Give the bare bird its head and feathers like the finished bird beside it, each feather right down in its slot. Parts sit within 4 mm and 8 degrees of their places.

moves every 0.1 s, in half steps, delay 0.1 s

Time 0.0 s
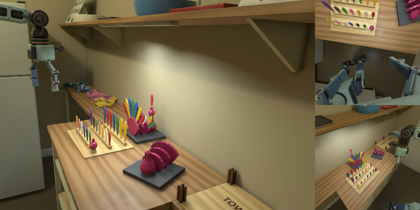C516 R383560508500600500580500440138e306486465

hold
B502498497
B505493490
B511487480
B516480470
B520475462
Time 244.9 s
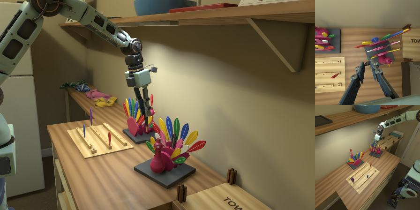C516 R495582508522597507569489429022e416481454

R579536470497496498500
R563540484498496499500
R543534497499498497500
R524526504
R513516506
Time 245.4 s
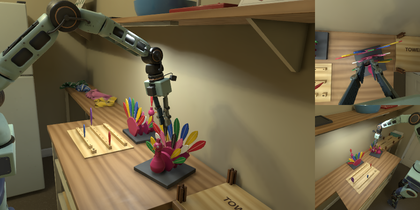C516 R512591503523597505571487431022e428490455

R508510505
hold
R499502502
R499500502
hold
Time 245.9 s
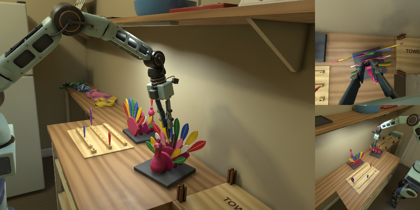C516 R514593503524597506571487431022e429491456

hold
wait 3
R500502500
R501504498
R501508498500502500500
R501510498
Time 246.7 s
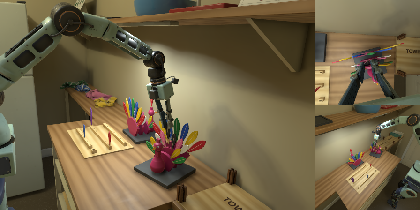C516 R514593504524597506571487431022e429492456

R501510498
R501510498
R501510498
R501510498
R501510498
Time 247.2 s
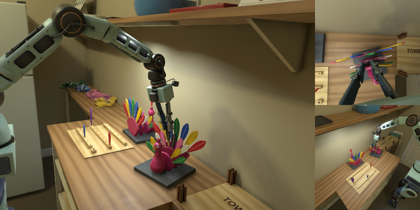C516 R514596503524597505571487431022e430493456

R501510498
R501508498
R501508498
R501510498
R500512500
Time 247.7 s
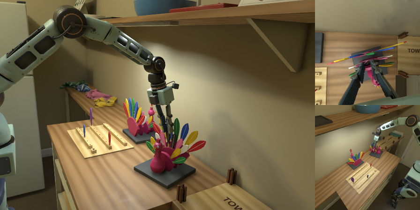C516 R514598503524597505571487431022e430493456

R500510500
R500510500
R501510498
R503510499
R503508499
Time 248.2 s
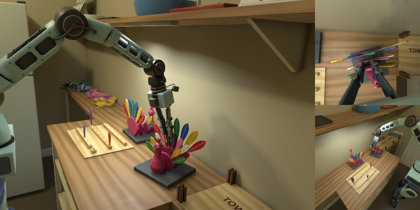C516 R514601502524597505571486431022e431494457

hold
R502502501
hold
R500502500
hold
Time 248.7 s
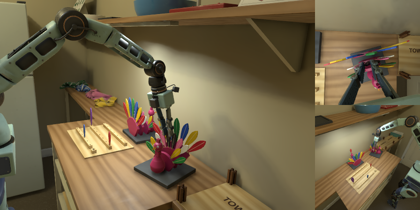C516 R515602502523597505571487430022e431495457

hold
hold
R500502500500500500510
R500502500500500500504
hold
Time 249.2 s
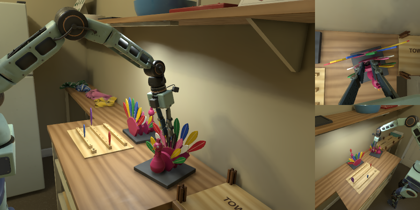C516 R514602502524597505571487431025e431495457

hold
hold
R500494500
R499490502
R499482502
R498476503500500500494
